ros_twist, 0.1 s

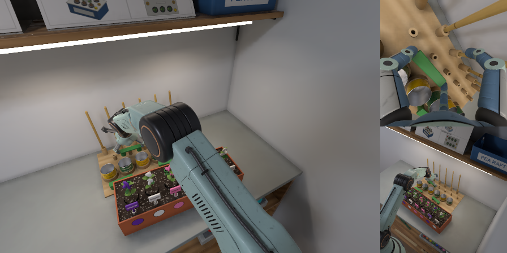R 748 128 952, 50 -3 -87, 37 -90 25, 106, tips 0 -64 147, 48 28 147, -55 33 147. Base. Camera 45 169 1574, 68 -37 -63, -48 -88 0

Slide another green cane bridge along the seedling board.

twist: {linear: {x: -0.089, y: 0.119, z: 0.133}, angular: {x: -0.01, y: 0.01, z: 0.05}}
gripper: {position: 0.091}
thumb: {thumb_x: 0.000, thumb_y: 0.000, thumb_z: 0.000}
index: {index_x: 0.000, index_y: 0.000, index_z: 0.000}
middle: {middle_x: 0.000, middle_y: 0.000, middle_z: 0.000}
cmd_vel: {linear: {x: 0.000, y: 0.000}, angular: {z: 0.00}}
